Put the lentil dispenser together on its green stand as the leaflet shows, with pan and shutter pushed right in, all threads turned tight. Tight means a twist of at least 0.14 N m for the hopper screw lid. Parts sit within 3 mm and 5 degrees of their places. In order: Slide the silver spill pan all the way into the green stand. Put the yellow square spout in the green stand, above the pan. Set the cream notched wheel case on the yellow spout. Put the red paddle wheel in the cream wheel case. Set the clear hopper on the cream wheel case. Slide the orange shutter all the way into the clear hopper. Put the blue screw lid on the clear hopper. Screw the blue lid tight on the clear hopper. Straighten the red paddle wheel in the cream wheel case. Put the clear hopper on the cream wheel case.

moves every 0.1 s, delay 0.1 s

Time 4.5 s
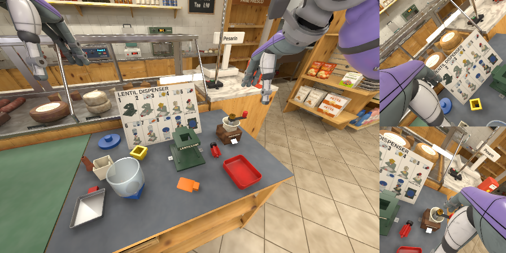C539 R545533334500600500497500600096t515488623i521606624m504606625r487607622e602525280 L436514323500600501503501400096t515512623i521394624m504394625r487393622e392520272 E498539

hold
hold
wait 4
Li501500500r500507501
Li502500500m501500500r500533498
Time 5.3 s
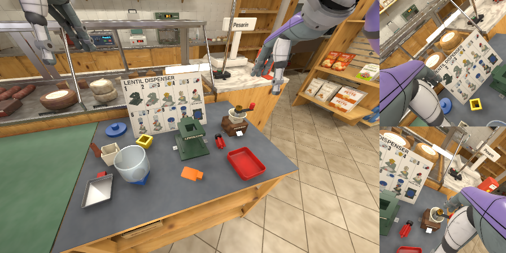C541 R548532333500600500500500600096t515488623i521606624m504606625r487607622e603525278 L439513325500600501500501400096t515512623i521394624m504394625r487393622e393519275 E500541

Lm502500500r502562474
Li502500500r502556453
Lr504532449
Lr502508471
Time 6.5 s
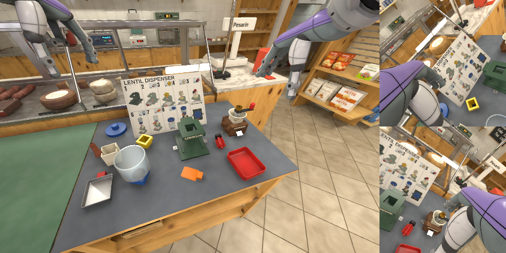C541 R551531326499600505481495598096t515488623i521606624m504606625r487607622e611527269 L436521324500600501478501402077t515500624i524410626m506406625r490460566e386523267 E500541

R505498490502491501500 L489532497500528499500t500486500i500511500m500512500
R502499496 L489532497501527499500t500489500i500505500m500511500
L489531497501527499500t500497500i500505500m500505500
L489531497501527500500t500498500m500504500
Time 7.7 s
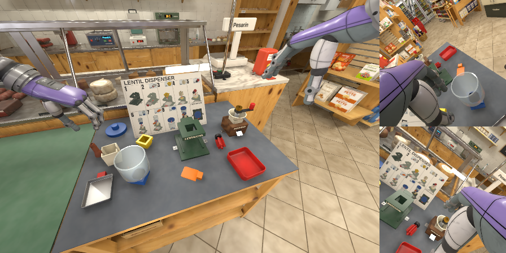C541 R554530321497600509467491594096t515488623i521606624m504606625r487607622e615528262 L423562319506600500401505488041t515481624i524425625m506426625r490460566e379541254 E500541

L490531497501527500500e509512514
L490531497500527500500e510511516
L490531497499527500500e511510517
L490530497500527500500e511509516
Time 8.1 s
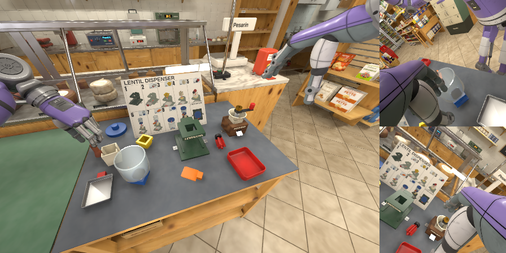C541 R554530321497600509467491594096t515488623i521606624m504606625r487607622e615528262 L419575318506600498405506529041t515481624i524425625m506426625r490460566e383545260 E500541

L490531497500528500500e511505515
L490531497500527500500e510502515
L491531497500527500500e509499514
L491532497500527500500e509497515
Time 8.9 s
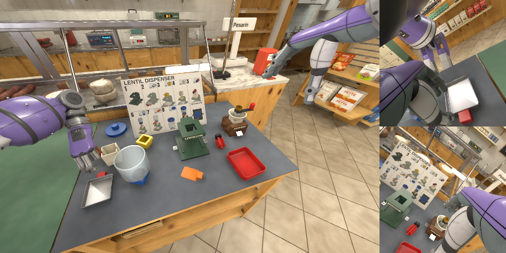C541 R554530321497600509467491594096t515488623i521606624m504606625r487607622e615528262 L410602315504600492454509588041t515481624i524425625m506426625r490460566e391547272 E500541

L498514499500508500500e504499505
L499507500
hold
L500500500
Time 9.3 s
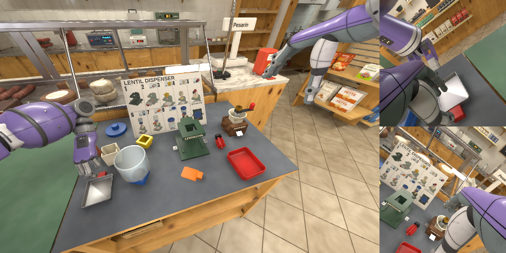C541 R554530321497600509467491594096t515488623i521606624m504606625r487607622e615528262 L409609315503600492466509594041t515481624i524425625m506426625r490460566e393547274 E500541

hold
L500504500
L500513501
L500521501
L500523500
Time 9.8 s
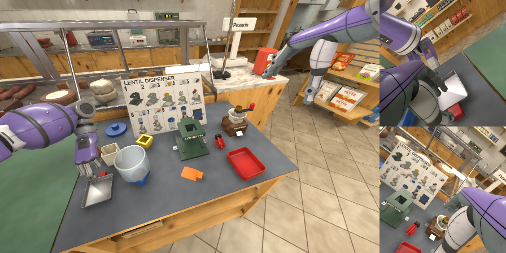C541 R554530321497600509467491594096t515488623i521606624m504606625r487607622e615528262 L409611315503600492466509594041t515481624i524425625m506426625r490460566e394548275 E500541

L500521500
L500517500
L500512500
hold
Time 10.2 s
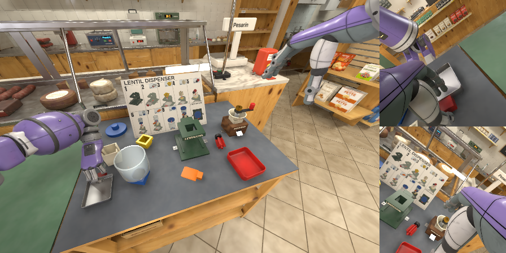C541 R554530321497600509467491594096t515488623i521606624m504606625r487607622e615528262 L409620315503600492466509594041t515481624i524425625m506426625r490460566e396552276 E500541

hold
hold
Lt500494500i500505500m500505500
hold
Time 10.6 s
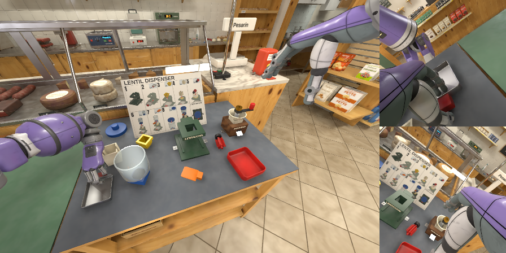C541 R554530321497600509467491594096t515488623i521606624m504606625r487607622e615528262 L409622315503600492466509594041t515481624i524425625m506426625r490460566e396553276 E500541

Li500505500m500505500
Lt500496500i500505500m500505500
Lt500496500i500505500m500505500
Lt500496500i500505500m500505500
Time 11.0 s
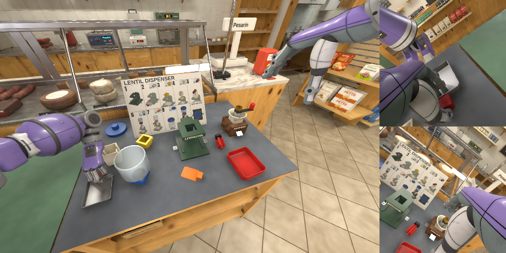C541 R554530321497600509467491594096t515488623i521606624m504606625r487607622e615528262 L409621315503600492466509594028t515475624i524432626m506432625r490460566e396553276 E500541

Lt500496500i500506500m501500500
Lt500495499i500503499m500502499
Lt501482494i499508497m500508496r500500498
L500501500t503471489i498513495m499515494r500500497
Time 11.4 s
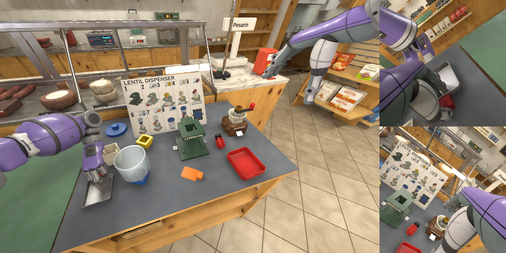C541 R554530321497600509467491594096t515488623i521606624m504606625r487607622e615528262 L409621315503600492466509594024t515473625i524435626m506434625r490460566e396553276 E500541

L500496500t504467486i497516494m499516493
L500486500t504468487i497517494m499517493r500500497
L500476495r500500497
L500471484
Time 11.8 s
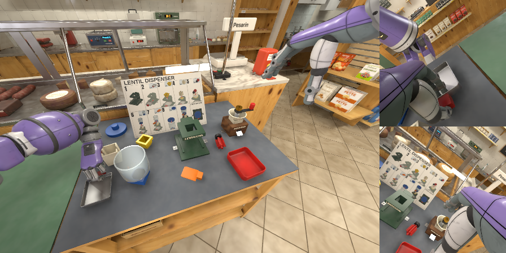C541 R554530321497600508467491594096t515488623i521606624m504606625r487607622e615528262 L409618315503600492466508594021t515471624i523435625m505435625r490460562e396552275 E500541

L500473475r500500497e477484477
L500479472
L500486475
L500490481t503469487m500516493r500499498
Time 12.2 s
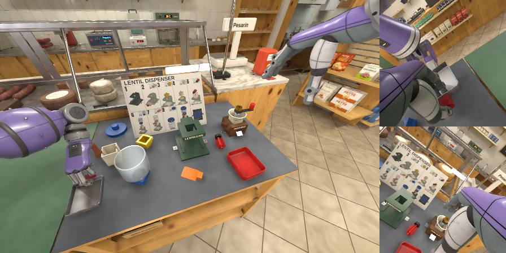C541 R554530321497600509467491594096t515488623i521606624m504606625r487607622e615528262 L409608305502600493466508594021t516471624i523435625m505435625r490460559e387546266 E500541

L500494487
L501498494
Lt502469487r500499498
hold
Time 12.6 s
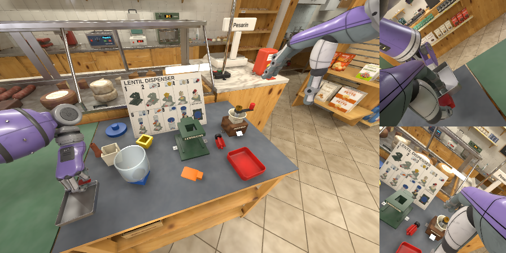C541 R554530321497600508467491594096t515488623i521606624m504606625r487607622e615528262 L409605300503600492466508594021t516471624i523435625m506435625r490459557e383544261 E500541

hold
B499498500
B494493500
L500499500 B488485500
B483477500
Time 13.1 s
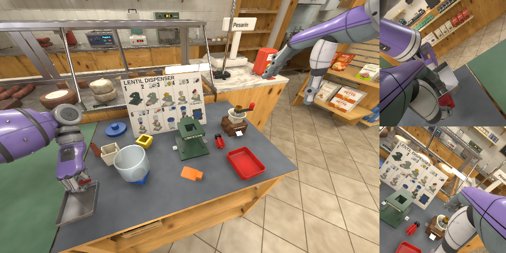C541 R554530321497600508467491594096t515488623i521606624m504606625r487607622e616528261 L409606300503600492466509594021t515471624i523435625m506435625r490458556e384544261 E500541

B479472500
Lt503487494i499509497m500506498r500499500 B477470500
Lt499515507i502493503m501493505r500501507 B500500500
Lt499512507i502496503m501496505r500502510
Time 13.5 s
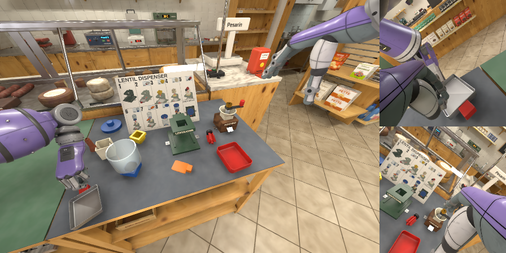C541 R554530321497600508467491594096t515488623i521606624m504606625r487607622e615528262 L409605300503600492466509594000t516452618i522444622m506447620r490458556e383544261 E500541

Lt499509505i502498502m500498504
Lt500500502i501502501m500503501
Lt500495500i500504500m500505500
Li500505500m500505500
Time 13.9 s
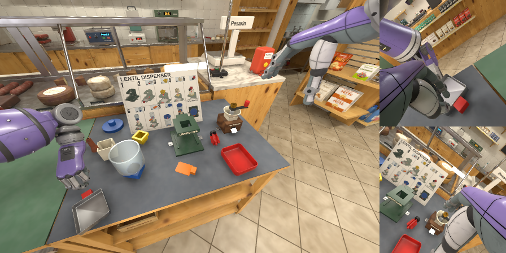C542 R554530321498600508467492594096t515488623i521606624m504606625r487607622e617528260 L409606300503600491466509594005t515462624i524441625m506444625r490460565e385544260 E500541

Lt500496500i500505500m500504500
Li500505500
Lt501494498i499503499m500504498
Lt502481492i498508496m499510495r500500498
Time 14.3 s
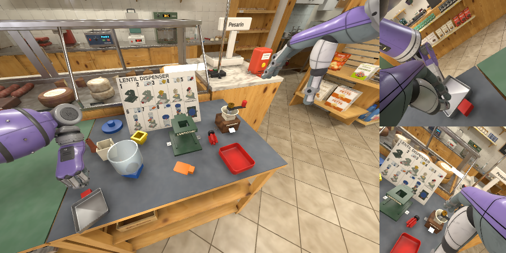C541 R554530321497600508467491594096t515488623i521606624m504606625r487607622e616528261 L409606300503600492466509594000t515458625i524447626m506448626r490460566e384544261 E500541

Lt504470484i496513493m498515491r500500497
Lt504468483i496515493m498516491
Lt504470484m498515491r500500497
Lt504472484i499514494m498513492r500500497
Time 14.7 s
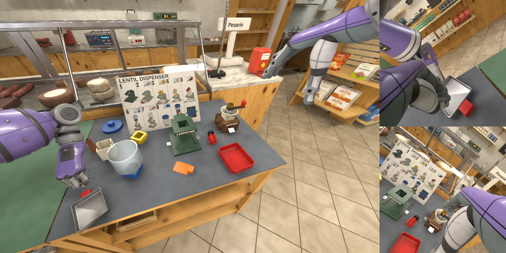C541 R554530321497600508467491594096t515488623i521606624m504606625r487607622e616528262 L409605300503600492466509594000t515454623i522448625m506451624r490460563e383544261 E500541

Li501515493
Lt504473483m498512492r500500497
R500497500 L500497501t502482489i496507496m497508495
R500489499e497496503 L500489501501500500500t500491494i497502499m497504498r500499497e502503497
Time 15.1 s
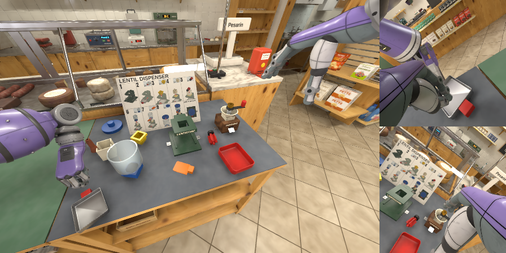C541 R554530321497600509467491594096t515488623i521606624m504606625r487607622e615528262 L409605300503600492466509594000t517452622i527450624m507451624r490460560e383544261 E500541

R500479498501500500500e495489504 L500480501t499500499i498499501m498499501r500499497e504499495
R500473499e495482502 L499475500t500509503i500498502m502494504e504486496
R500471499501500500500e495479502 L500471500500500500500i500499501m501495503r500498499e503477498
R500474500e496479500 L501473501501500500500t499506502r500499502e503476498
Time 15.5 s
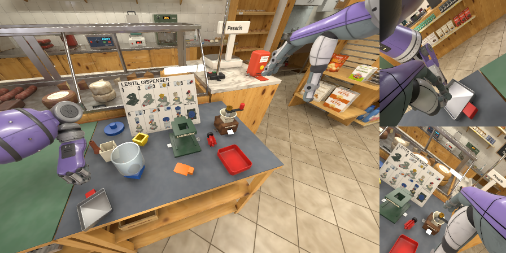C541 R554529323497599510467490594096t515488623i521606624m504606625r487607622e614531266 L409604303503600493466508594000t516450620i525446626m504453623r490459556e384549262 E500541

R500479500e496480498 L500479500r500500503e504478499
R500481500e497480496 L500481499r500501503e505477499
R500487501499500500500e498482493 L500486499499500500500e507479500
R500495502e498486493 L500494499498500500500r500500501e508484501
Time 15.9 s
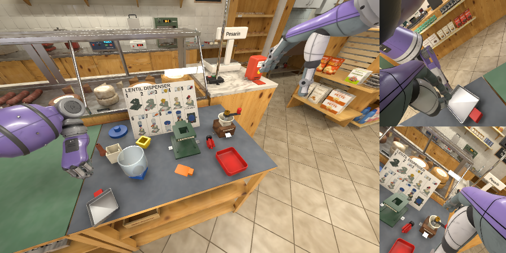C541 R554529327497599510467489594096t515488623i521606624m504606625r487607622e612532270 L409604308503600494466507594000t516453621i525445626m505452625r490458559e386549266 E500541

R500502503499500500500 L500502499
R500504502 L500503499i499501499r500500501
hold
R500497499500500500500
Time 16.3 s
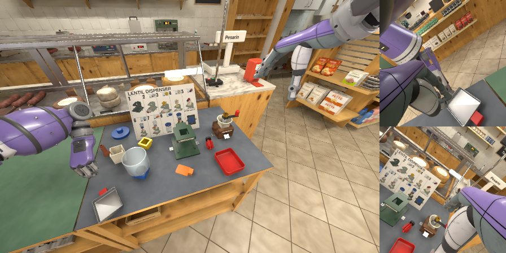C541 R554534332497600508467491594096t515488623i521606624m504606625r487607622e612535271 L409609310503600491466509594000t516453621i525446626m505451625r490458560e388551270 E500541

hold
L499503500500498500500t499505501i499500500m500497500
L497513499500493500500t498514503i501492501m501488502r500501502e499499498
L495523496500487500500t498525503i501483501m500482502r500501505e497500495
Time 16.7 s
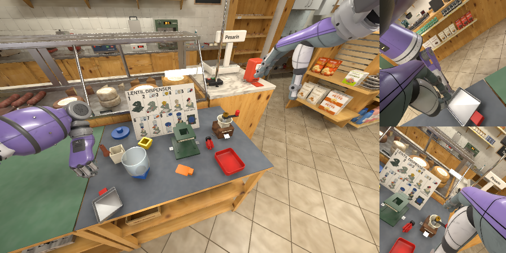C541 R554533331497600508467491594096t515488623i521606624m504606625r487607622e612534271 L408609310503600492465509593000t516454621i525445626m505450625r490458560e388551270 E500541

L492532495500482500500t499526501i501480500m501480500r500501505
L491537495500481500500t500518500i499486499m501483499
L493534496501482500500
L495528497501486500500t500502501m500495500
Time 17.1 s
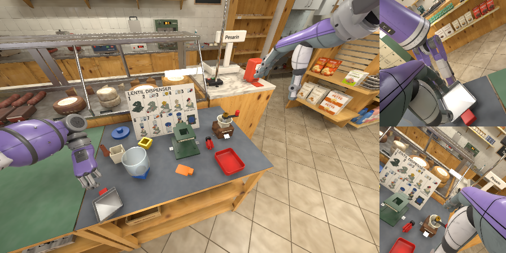C541 R554534331497600508467491594096t515488623i521606624m504606625r487607622e612534271 L406622309505600492444509582037t514480623i525427626m505429626r490460565e387554267 E500541

L497521498501492500500m500499500
L499513499
L499506500500499500500
Lt501499500m501501500
